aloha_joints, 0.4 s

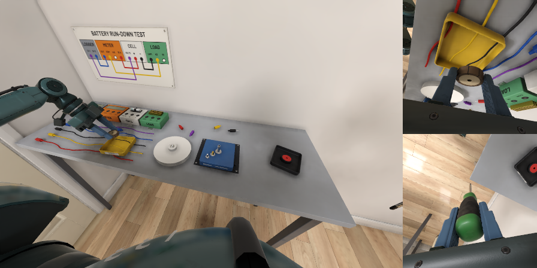R joints 146 72 -109 112 -61 115 -86, 324 -348 1096, -1 0 -100, 78 63 -1, 29. L joints 63 85 -62 82 117 -82 -77, 427 478 893, 18 -47 -87, 95 32 2, 39. Torso joints 305. Base. Camera 111 21 1242, 74 19 -65, 25 -97 0
[1.101, 1.491, -1.082, 1.439, 2.036, -1.437, -1.340, 0.35, 2.539, 1.264, -1.905, 1.954, -1.060, 2.013, -1.494, 0.26, 0.305, 0.000, 0.000, 0.000]

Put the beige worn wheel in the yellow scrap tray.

[1.078, 1.524, -1.093, 1.494, 2.051, -1.397, -1.331, 0.00, 2.540, 1.264, -1.905, 1.954, -1.060, 2.014, -1.493, 0.00, 0.305, 0.000, 0.000, 0.000]
